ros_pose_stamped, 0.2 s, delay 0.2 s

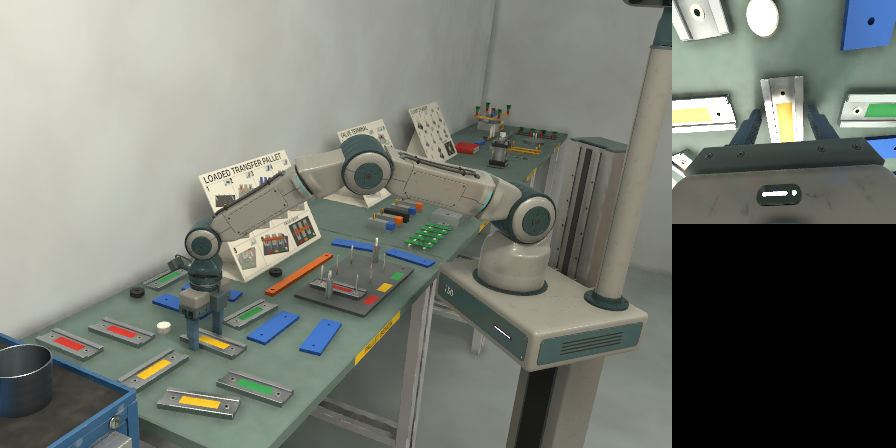R 714 -156 15, -1 0 -100, -78 -63 1, 67. Base. Camera 944 1000 691, -38 -86 -33, -92 39 7
pose: {position: {x: 0.7136, y: -0.1561, z: 0.0152}, orientation: {x: 0.903, y: -0.430, z: -0.002, w: 0.002}}
gripper: {position: 0.0667}
base: {forward: 0.0000, left: 0.0000, turn_left: 0.000}

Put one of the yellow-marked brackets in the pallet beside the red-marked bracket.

pose: {position: {x: 0.7133, y: -0.1558, z: 0.0137}, orientation: {x: 0.903, y: -0.430, z: -0.001, w: 0.002}}
gripper: {position: 0.0267}
